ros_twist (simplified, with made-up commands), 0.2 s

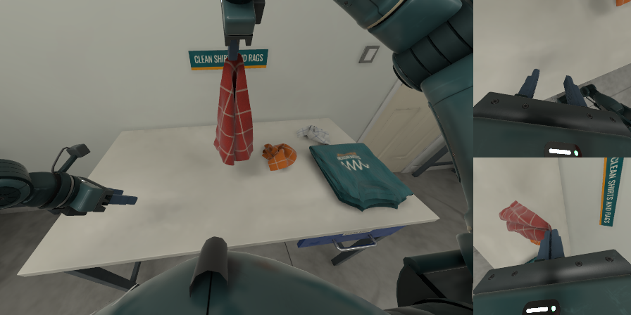R 537 -52 1310, 62 1 -79, 79 1 62, 2. L 387 265 1010, 41 -33 -85, -52 -85 8, 49. Base. Head -7 43. Camera 112 -10 1380, 73 -9 -68, -12 -99 0

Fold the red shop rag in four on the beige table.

right_twist: {linear: {x: 0.000, y: 0.000, z: 0.000}, angular: {x: 0.00, y: 0.00, z: 0.00}}
right_gripper: {position: 0.000}
left_twist: {linear: {x: 0.000, y: 0.000, z: 0.000}, angular: {x: 0.00, y: 0.00, z: 0.00}}
left_gripper: {position: 0.049}
cmd_vel: {linear: {x: 0.000, y: 0.000}, angular: {z: 0.00}}
head: {pan: 0.00, tilt: 0.00}
